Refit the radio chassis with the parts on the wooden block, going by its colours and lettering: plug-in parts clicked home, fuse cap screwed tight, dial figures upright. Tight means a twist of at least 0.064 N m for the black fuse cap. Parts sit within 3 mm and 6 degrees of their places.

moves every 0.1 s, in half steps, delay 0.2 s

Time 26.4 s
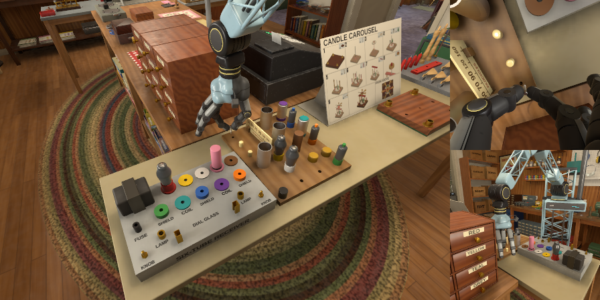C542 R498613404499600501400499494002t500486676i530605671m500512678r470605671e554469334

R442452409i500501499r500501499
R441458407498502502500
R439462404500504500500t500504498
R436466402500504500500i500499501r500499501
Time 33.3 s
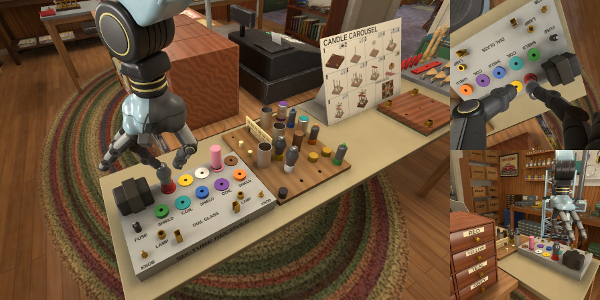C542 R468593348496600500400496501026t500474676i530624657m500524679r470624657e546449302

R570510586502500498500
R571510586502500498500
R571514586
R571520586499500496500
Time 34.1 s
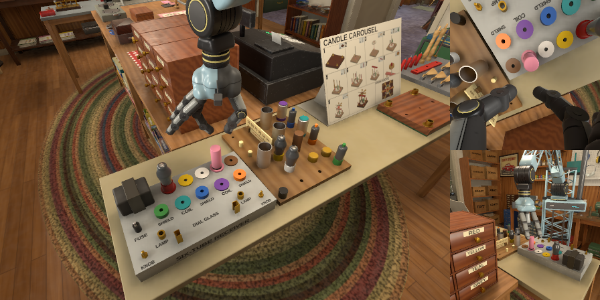C542 R496599383499600499400499501026t500474676i530624657m500524679r470624657e557455320

R548572558
R535580542
R521576526
R508558511
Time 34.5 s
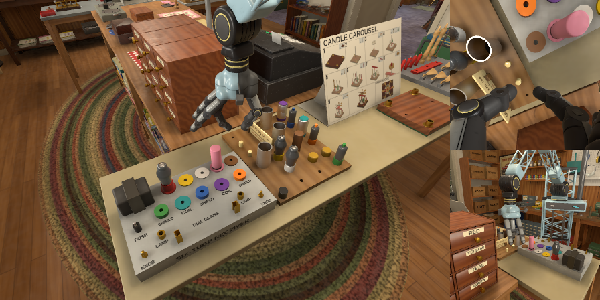C542 R508614398500600500400500502026t500474676i530624657m500524679r470624657e558464331

R502534502
R500514498
hold
hold
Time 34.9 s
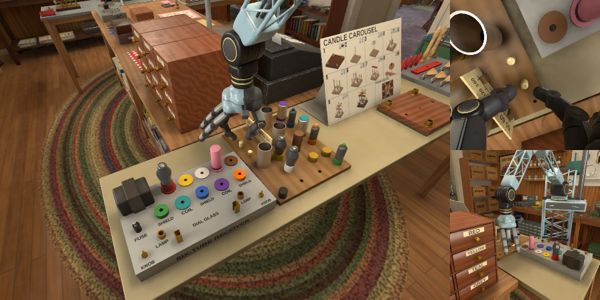C542 R509622399500600500400500502026t500474676i530624657m500524679r470624657e557469335

hold
R500508500
R500518500
R500526500
R500526500t500503500m500497500
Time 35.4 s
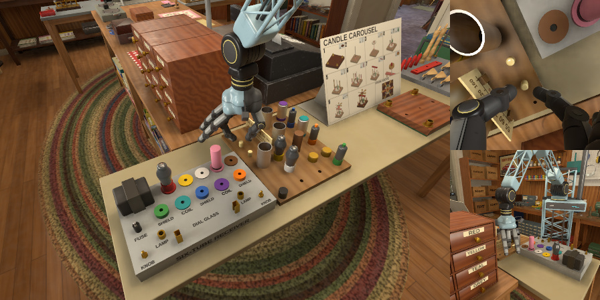C542 R509624399500600500400500502026t500474676i530624657m500524679r470624657e556470336

R500520500t500506500m500494500
R500512500m500494500
Rt500506499m500493499
R500502500t500506499m500493499
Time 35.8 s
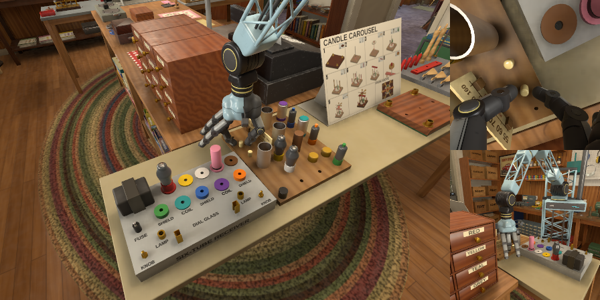C542 R509628399500600500400500502018t500478676i530624657m500519679r470624657e555472337

Rt500506500m500494500
Rt500506498i500499501m500490496r500499501
Rt500519491i500494505m500469484r500495504
Rt500532482i500493506m500453468r500493506
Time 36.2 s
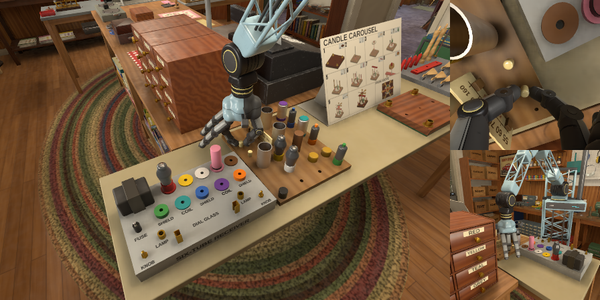C542 R509628399500600500400500502011t500482676i530624657m500515679r470624657e555472337

Rt500535479i500492506m500449463r500492506
R500494500i500492506m500448463r500492506
R500480500i500492506r500492506
R502454498500498500500t500533481i500492505r500492505
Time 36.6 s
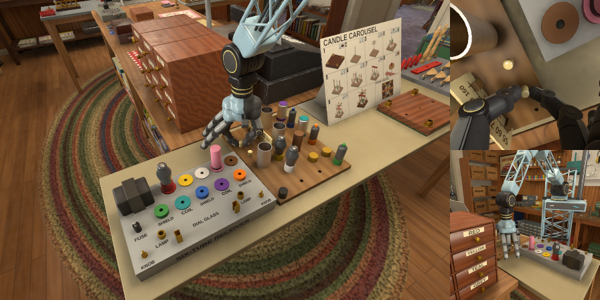C542 R509628399500600500400500502007t500484675i530617663m500514678r470617663e555472337

R501424494i500492505r500492505
R499404484500496500500i500492505r500492505
R496396468498492500500i500492505m500448462r500492505
R496406448498486500500i500492504r500492504
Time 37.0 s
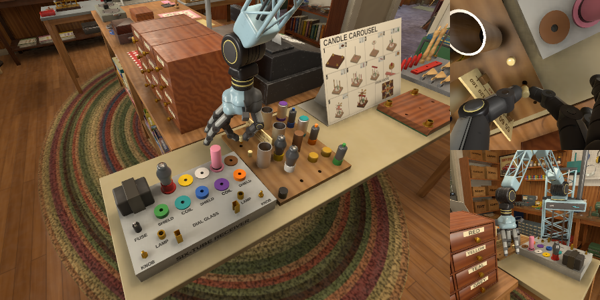C542 R509615398499600501400499500007t500484674i530606671m500514678r470606670e559464332

R497424429498482500500i500493503r500492504
R495450409498476502500
R492476396498472502500i500496502r500496502
R493498387498470502500
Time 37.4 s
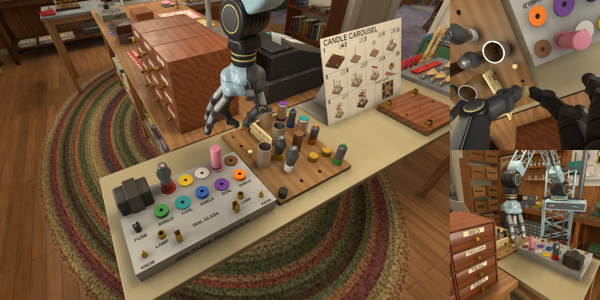C542 R508599385498600500401498488007t500484674i530597675m500514678r470597675e565451320

R492514385498470502500
R493526387498470502500
R495532389498472502500
R495540397498474502500
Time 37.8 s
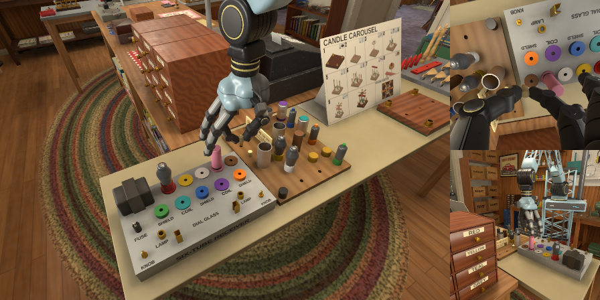C542 R507600365497600500405497470007t500484674i530594676m500514678r470595676e566444311

R495546409498476502500
R496548436498482502500
R498542466
R500528488
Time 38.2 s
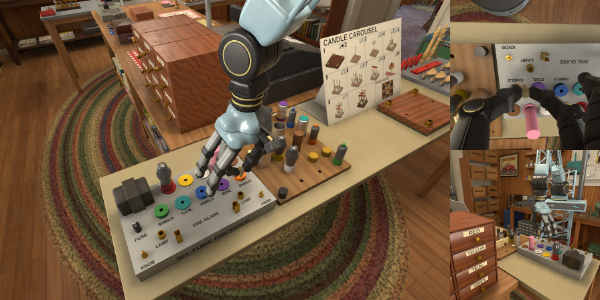C542 R506608345495600498412495453007t500484674i530594677m500514678r470595676e563444309

R500514498
hold
hold
hold
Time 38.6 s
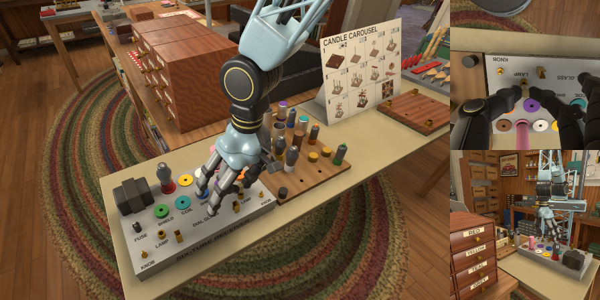C542 R506613342495600498413494451007t500484674i530594677m500514678r470595676e562446311

hold
R502502500
R502504500
R502508500
R500510500
R500512500
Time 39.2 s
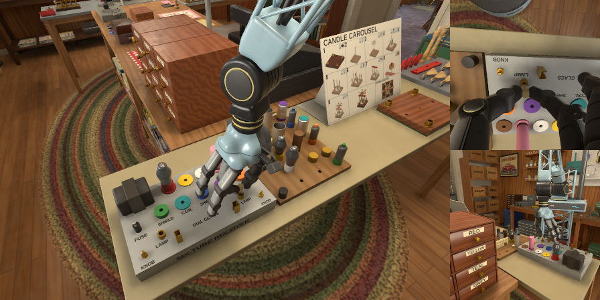C542 R506614342495600498413494451007t500484674i530594677m500514678r470595676e561446311

R500512500
R500512500
R500508500
hold
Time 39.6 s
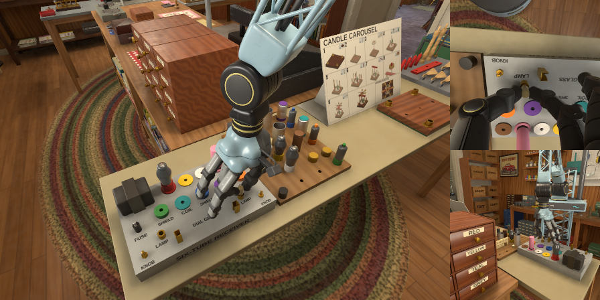C542 R506616342495600498413494451007t500484674i530594677m500514678r470595676e560448312

hold
R500508500
R500516500
R500520500
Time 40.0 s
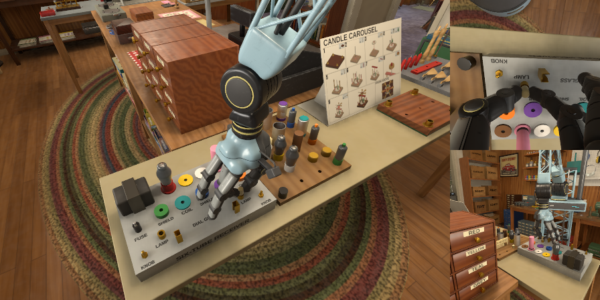C542 R506617342495600498413494451007t500484674i530594677m500514678r470595676e560448313

R500522500
R500524500t500533481m500449464
R500522500
R500510500
R500500500
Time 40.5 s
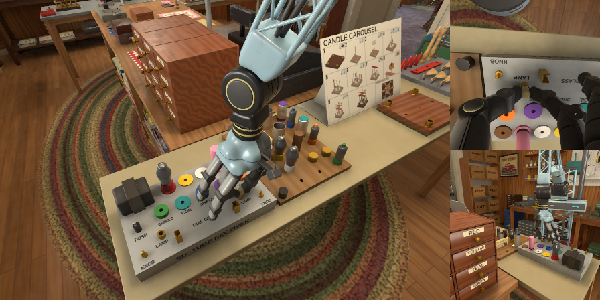C542 R506618342494600498413494451007t500485674i530594677m500515677r470595676e559449314

R500498500
hold
hold
Rt500518492m500471486
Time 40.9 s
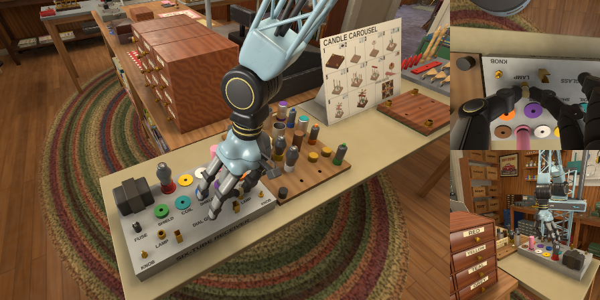C542 R506617342495600498413494451007t500484674i530594677m500515677r470595676e560448313

R500498500t500501500m500499500
Rt500499500m500500501
Rm500500499
R500498500t500500499
R500496500t500500499m500500499
R500486500t500496499i500502499m500504499r500502499
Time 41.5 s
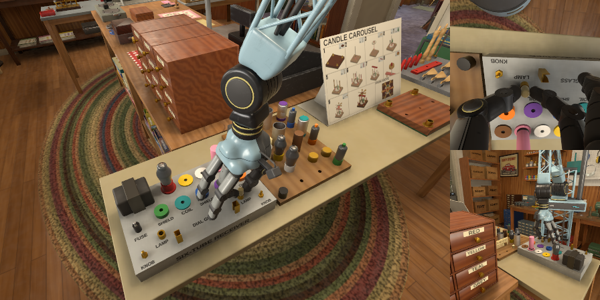C542 R506617342495600498413494451013t500482675i530594677m500517678r470595676e560448313

R500472500t500499500i500510495m500501500r500510495
R501448506t500498501i500530480r500530481
R505430515t500501501i500527482m500495499r500526483
R511424535t500509497i500513491m500484493r500512492
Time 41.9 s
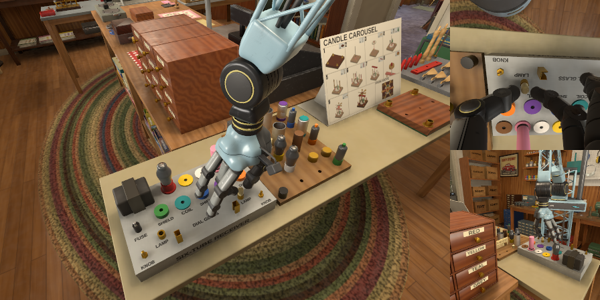C542 R506610343495600498413494451016t500479675i530613666m500519678r470614666e563445310

R516434554500500498500t500500501i500507495m500500501r500506495
R519454578t500504499i500501500m500494499r500500499
R524472593499500496500t500496502i500503497m500508504r500503497
R528490603i500501499
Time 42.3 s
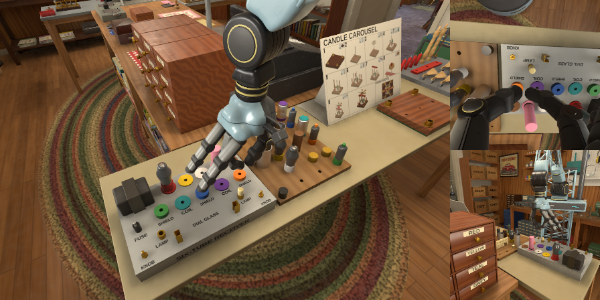C542 R509598352495600498413495451007t500483675i530624658m500512676r470622659e571441308

R528504605502500498500
R530514602502502498500
R530520602504502497500
R528524603
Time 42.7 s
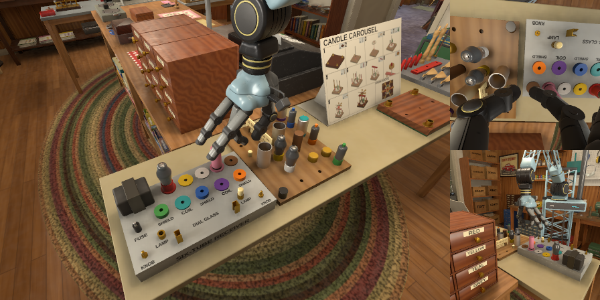C542 R515598376497600498412497452014t500480676i530625657m500517678r470624657e574446317

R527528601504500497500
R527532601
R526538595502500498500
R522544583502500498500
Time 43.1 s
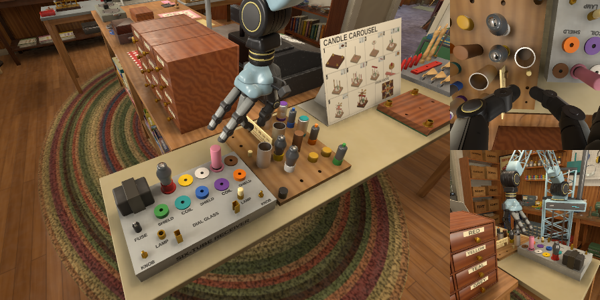C542 R521604396499600499412499452014t500480676i530625657m500517678r470624657e574455329

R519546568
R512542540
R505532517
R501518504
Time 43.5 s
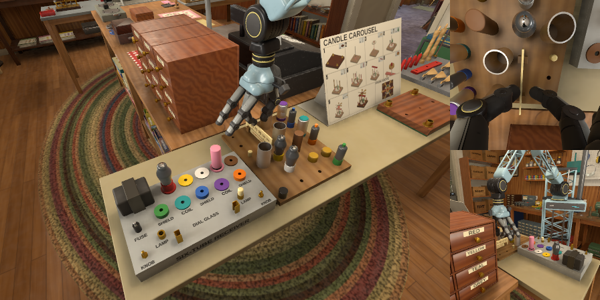C542 R524613408500600499412499452014t500480676i530625657m500517678r470624657e574465339

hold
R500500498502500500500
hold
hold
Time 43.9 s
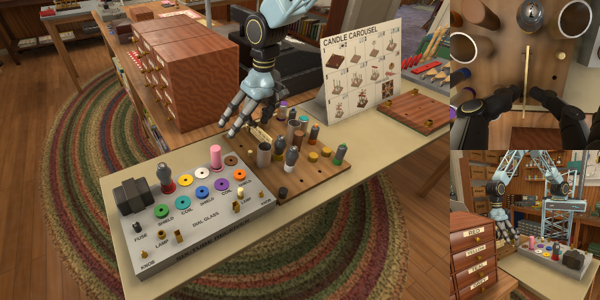C542 R524615409500600500412500452014t500480676i530625657m500517678r470624657e574466340

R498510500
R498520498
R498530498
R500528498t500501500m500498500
